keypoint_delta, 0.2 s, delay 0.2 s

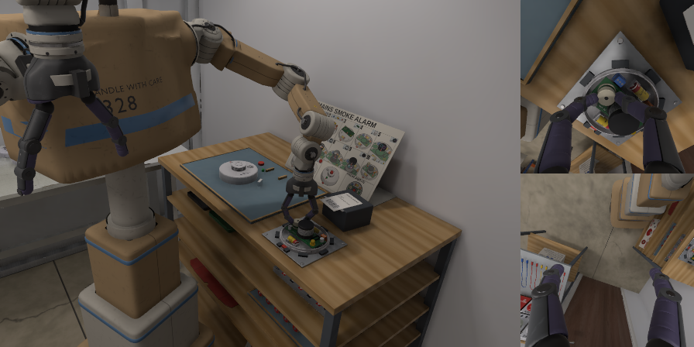R -241 243 489, 0 100 0, 55 0 83, 126, tips 0 -74 146, 0 74 147. L 147 660 1003, 0 100 0, 99 0 -14, 22, tips 0 18 146, 0 -20 146. Base. Camera 707, 2 45 89, 100 -5 0

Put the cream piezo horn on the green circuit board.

R500500500i500500500 L500510500484501503514501499t500488496i500517494
